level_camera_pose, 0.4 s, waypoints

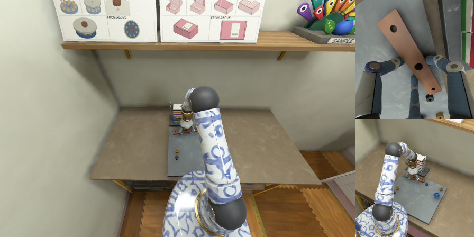R 60 739 519, 0 100 1, 78 0 63, 48, tips 0 -31 147, 29 17 147, -28 15 146. Base. Camera 776, 0 75 66, 100 0 0
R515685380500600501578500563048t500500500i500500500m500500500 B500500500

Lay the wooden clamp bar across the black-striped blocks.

R515683380500600500578500563029t500507497i489493496m509496497
